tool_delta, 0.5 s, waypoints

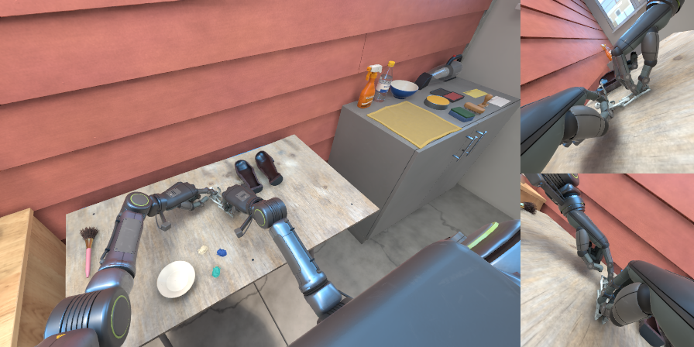R -111 715 550, -25 91 32, -62 -40 67, 0, tips 19 51 146, 29 62 149, 6 60 148, -12 50 72, -26 47 65. L -232 730 572, 24 93 29, -59 38 -71, 0, tips 39 -93 113, 35 -132 144, 6 -48 76, -12 -44 70, -26 -45 65. Camera 738, 0 70 72, 100 0 0

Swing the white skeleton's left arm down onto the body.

R499492516503499500500t500502500i499498499m499502502r500500498l500500500 L496510514499500500500t500500500i498503501m500500500r500501500l501501500
